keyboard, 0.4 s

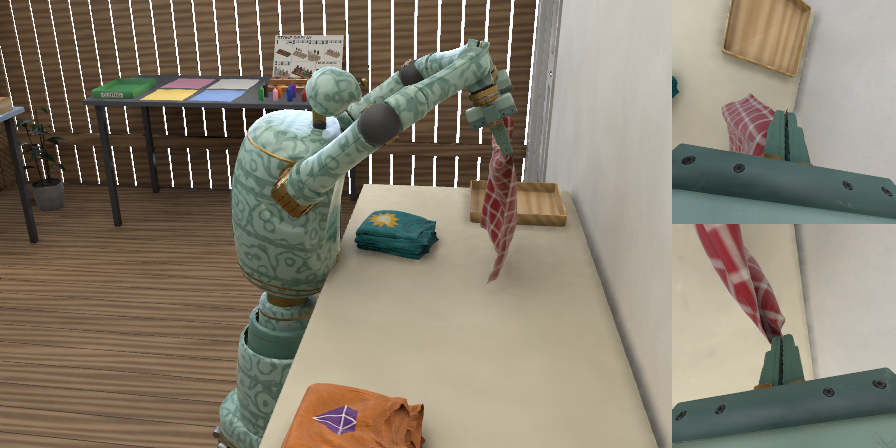R 391 517 1611, 39 90 -21, 90 -42 -14, 2. L 450 519 1941, 44 84 31, 90 -41 -16, 2. Base. Camera 919, -1 40 92, 100 3 0

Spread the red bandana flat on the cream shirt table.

R> x2 L> x2 B -1 -108 0.0
